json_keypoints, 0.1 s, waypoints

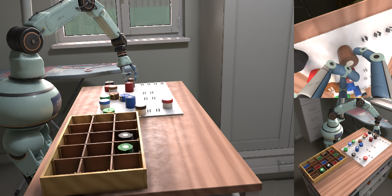R 438 401 51, 17 -19 -97, 66 -71 26, 55, tips 0 28 102, 34 19 147, -34 19 147. Base. Camera 441 -1333 475, 6 95 -30, 100 -8 -4
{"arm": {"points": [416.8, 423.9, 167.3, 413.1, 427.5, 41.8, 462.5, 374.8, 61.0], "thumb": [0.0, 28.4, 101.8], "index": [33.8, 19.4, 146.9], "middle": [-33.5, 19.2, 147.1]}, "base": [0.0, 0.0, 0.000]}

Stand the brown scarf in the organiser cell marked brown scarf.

{"arm": {"points": [416.8, 423.8, 168.2, 415.9, 424.5, 43.7, 459.7, 377.7, 60.8], "thumb": [0.0, 28.3, 101.9], "index": [28.5, 16.7, 146.9], "middle": [-26.8, 15.2, 147.1]}, "base": [0.3, 0.2, 0.000]}
